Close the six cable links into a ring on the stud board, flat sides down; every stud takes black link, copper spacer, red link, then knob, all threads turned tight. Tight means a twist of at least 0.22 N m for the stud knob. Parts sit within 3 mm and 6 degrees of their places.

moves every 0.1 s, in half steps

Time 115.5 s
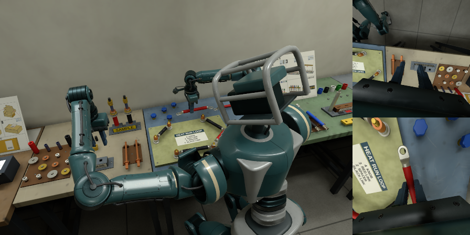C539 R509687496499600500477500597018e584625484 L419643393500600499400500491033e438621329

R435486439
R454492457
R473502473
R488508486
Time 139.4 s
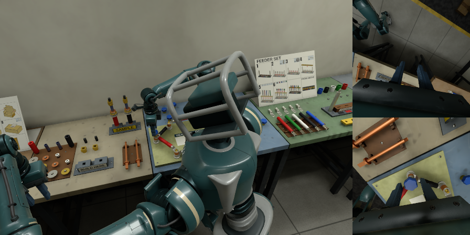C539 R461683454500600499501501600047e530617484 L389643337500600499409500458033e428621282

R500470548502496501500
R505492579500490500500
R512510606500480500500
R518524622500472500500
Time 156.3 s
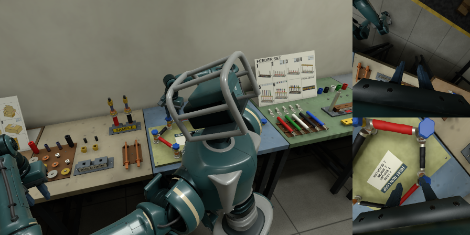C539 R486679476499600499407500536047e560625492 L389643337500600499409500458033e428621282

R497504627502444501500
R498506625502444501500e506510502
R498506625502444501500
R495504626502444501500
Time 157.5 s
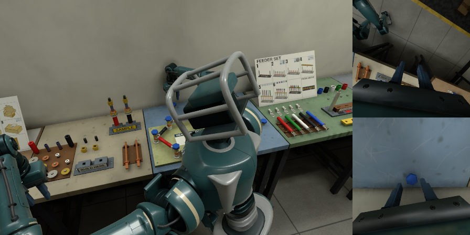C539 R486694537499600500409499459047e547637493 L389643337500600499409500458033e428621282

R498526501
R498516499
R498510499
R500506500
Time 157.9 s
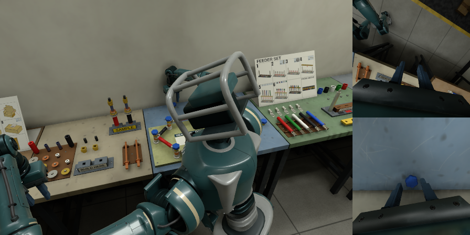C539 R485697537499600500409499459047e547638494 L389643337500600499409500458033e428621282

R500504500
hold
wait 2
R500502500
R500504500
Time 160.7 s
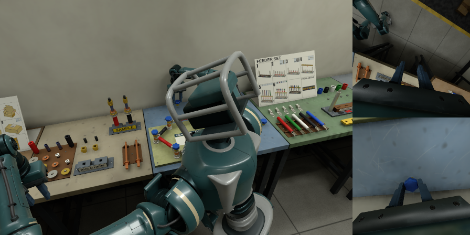C539 R494692530499600501405499469034e561635494 L389643337500600499409500458033e428621282

R586462407498546499500
R589462406498550499500
R589462406498550499500
R589462406498550499500
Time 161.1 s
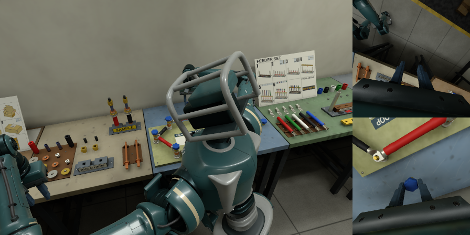C539 R512684511499600501400499503034e585636489 L389643337500600499409500458033e428621282

R583466412498544499500
R571476425498530499500
R552490445498516499500
R529508467
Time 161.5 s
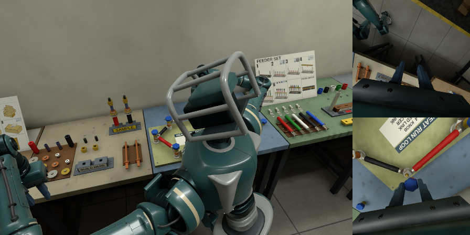C539 R527679495498600501403498526034e600642482 L389643337500600499409500458033e428621282

R513520485
R503520497
R500512500
R500506500
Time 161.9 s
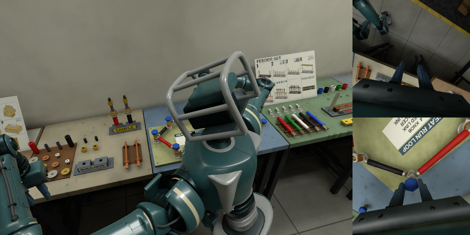C539 R529682493499600500404499527034e602643481 L389643337500600499409500458033e428621282

R500504500
hold
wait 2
R500500500
R500504500
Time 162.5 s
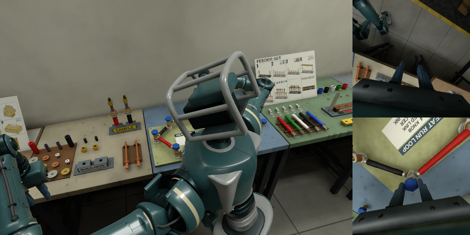C539 R529683493499600500404499527034e602643481 L389643337500600499409500458033e428621282

R500508500
R500508500
R500508500
R500508500
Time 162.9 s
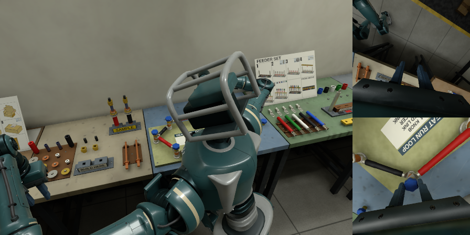C539 R529685493499600500404499527034e603643481 L389643337500600499409500458033e428621282

R500508500
hold
hold
R501502498498500499513
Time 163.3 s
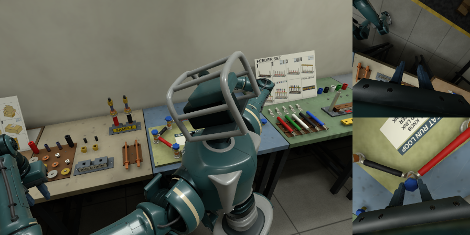C539 R528685493499600500404499527034e603643481 L389643337500600499409500458033e428621282

hold
hold
hold
R499494502
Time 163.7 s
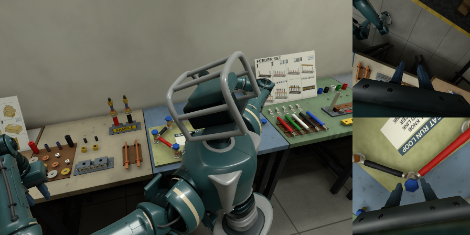C539 R529686493499600500404499527047e603643481 L389643337500600499409500458033e428621282

R498476501
R488462505
R476464518
R459478538
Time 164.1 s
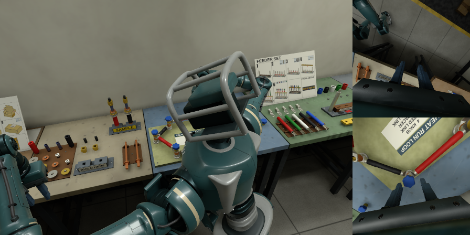C539 R526679495499600500404499527047e599641483 L389643337500600499409500458033e428621282

R442500560500502500500e441470528
R429516575e428466531
R425520582
R429524577
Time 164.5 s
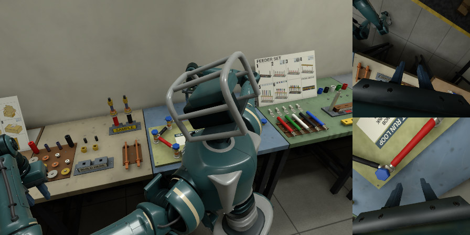C539 R512681509499600499404499528047e585635489 L389643337500600499409500458033e428621282

R438528567502500501500
R454532549
R475538528
R490536512
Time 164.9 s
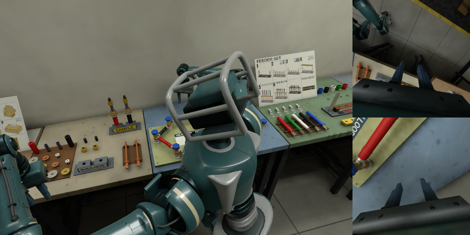C539 R502688520499600500404499528047e573635493 L389643337500600499409500458033e428621282

R499520504
hold
hold
hold
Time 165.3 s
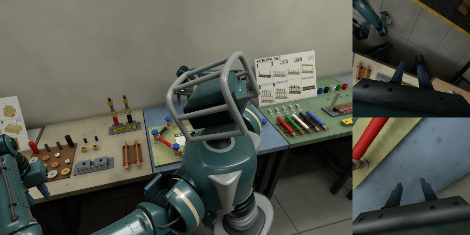C539 R502690520499600500404499528047e573636493 L389643337500600499409500458033e428621282

B500500495
B499501485
B498502471
B498503458
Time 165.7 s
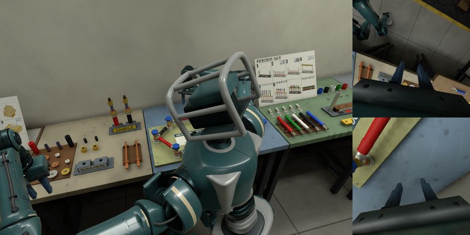C539 R511690521499600500406499533047e578636490 L388643345500600499407500463033e425621286

B497503447
B496504439
B496504431
B496505426
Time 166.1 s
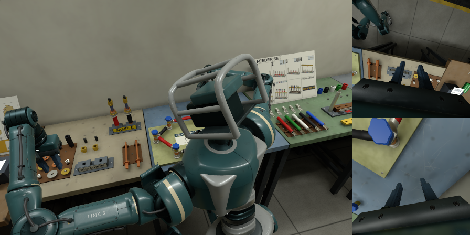C539 R541690520499600501414499550047e600636478 L387643370500600499402500482033e413621304

B496505423
B496505422
B496505424
B496504429
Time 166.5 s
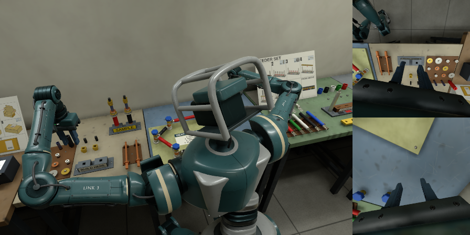C539 R576690511499600501427499569047e624636457 L392643400500600499400500504033e402621330

B496504435
B497503444
B498503454
B498502465
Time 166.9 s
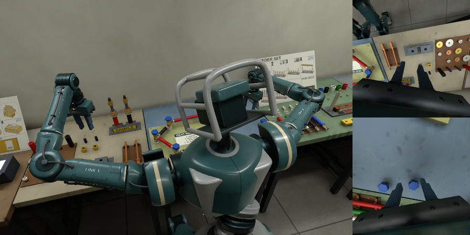C539 R599690501499600501439499579047e638636438 L399643420500600499402500520033e398621351

B499502478
B499501491
hold
hold
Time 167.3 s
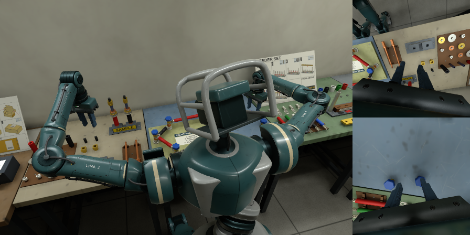C539 R602690498499600501441499581047e641636433 L400643423500600499403500523033e398621356

hold
hold
R500508515
R502516530500502500500
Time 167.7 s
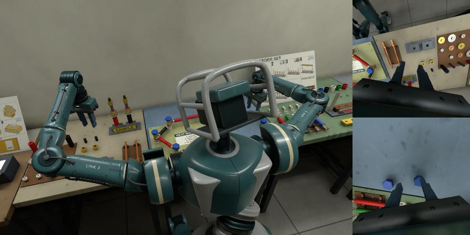C539 R602691500499600501441499581047e640636434 L400643423500600499403500523033e398621356

R500520535
R498520533500502500500
R499520523500502500500
R501516511
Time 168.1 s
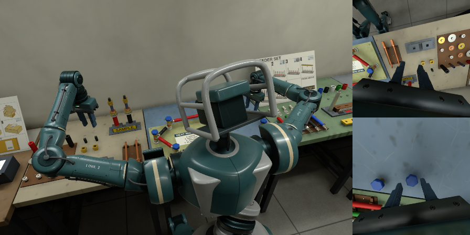C539 R602696506499600500443499582047e636637438 L400643423500600499403500523033e398621356

R501512504
R501508502
R500506500
hold
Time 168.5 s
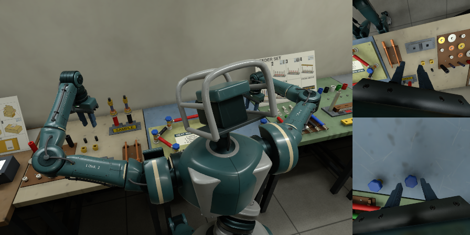C539 R602697507499600501442499582047e636637439 L400643423500600499403500523033e398621356

hold
R500500500
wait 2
R500502500
R500506500
R502510501500498500500
R502510501
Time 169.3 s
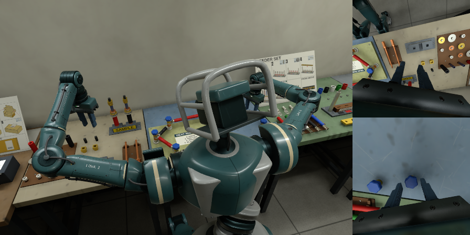C539 R602699507499600501442499581047e636638439 L400643423500600499403500523033e398621356

R500510500
R500508500
R500510500
R500510500
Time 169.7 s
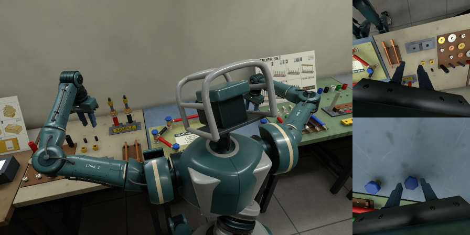C539 R602701507499600501442499581047e636639439 L400643423500600499403500523033e398621356

hold
R500502500
hold
hold
R500500500500500500475
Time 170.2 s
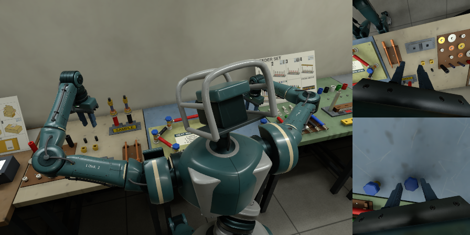C539 R602701507499600501442499581047e636639439 L400643423500600499403500523033e398621356

hold
hold
hold
hold
hold
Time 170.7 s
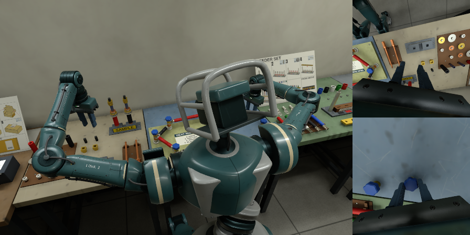C539 R602701507499600501442499581034e636639439 L400643423500600499403500523033e398621356

R499490496
R497470489
R483456472500504500500
R456458451500510500500
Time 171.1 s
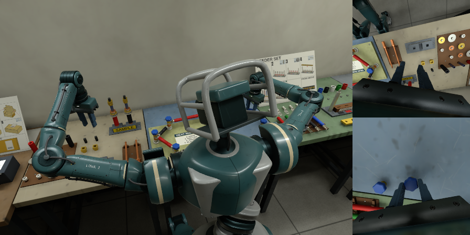C539 R600695502499600501444499583034e638637437 L400643423500600499403500523033e398621356

R433466432500520500500
R416468418498530499500e507484490
R409468412498536499500e502478494
R406468409500538500500e493476502
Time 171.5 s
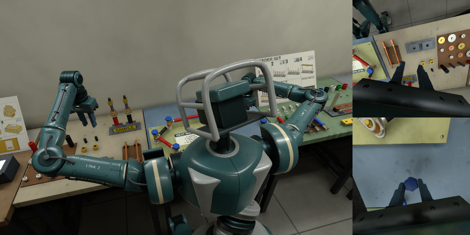C539 R582688485500600501463499593034e639634435 L400643423500600499403500523033e398621356

R408470410499540502500
R408470412498538501500
R417474421498532501500
R430478433500522500500
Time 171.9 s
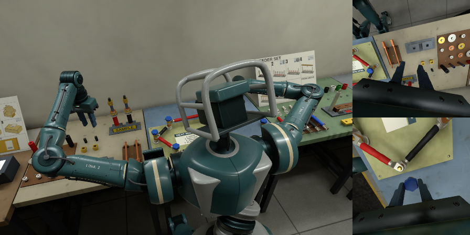C539 R564682467499600501487499599034e635629438 L400643423500600499403500523033e398621356

R450486451500512500500
R467496469
R482506484498502501500
R492510493
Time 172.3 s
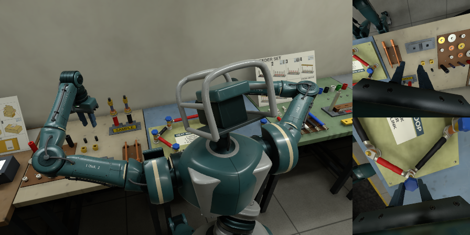C539 R557682461499600500491500600034e631627441 L400643423500600499403500523033e398621356

R498510499
R500506500
R500504500
hold
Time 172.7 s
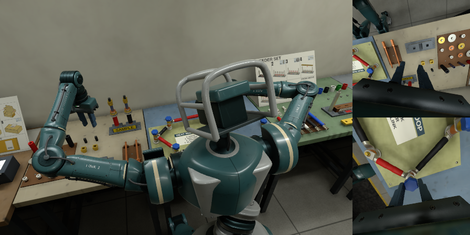C539 R557683461499600500491500600034e631628441 L400643423500600499403500523033e398621356

hold
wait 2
R497502503502502501500
R497506503e496494501
R498508501
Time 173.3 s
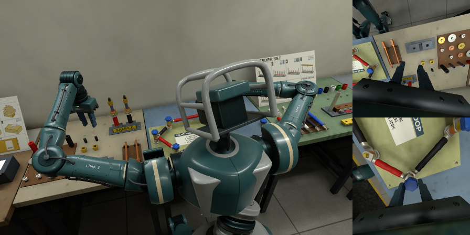C539 R557684462499600501492499600034e630627441 L400643423500600499403500523033e398621356

R500508500
R500510500
R500508500
R500500500
hold
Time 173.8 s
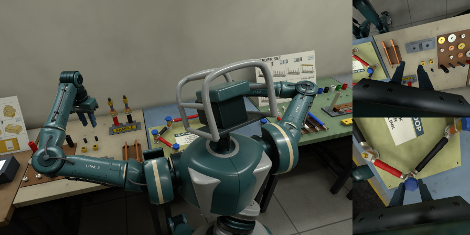C539 R557685462499600501492499600034e630627441 L400643423500600499403500523033e398621356

hold
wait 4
R502498499
R507498498
R509496497
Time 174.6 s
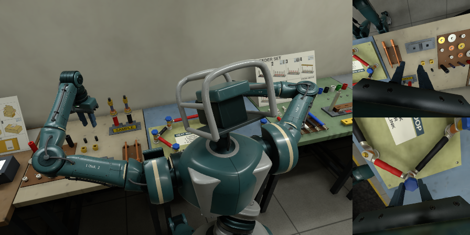C539 R557684461499600501492499600034e631628441 L400643423500600499403500523033e398621356

R510496495
R507496496
R502498499
R495498503
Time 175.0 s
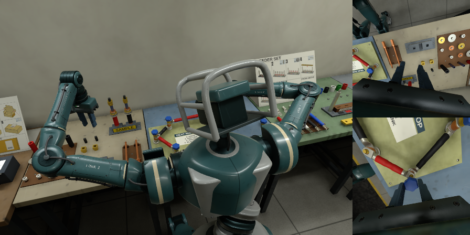C539 R559684461499600501492499600034e632628440 L400643423500600499403500523033e398621356

R491500503
R491502503
R493504502
R496508501
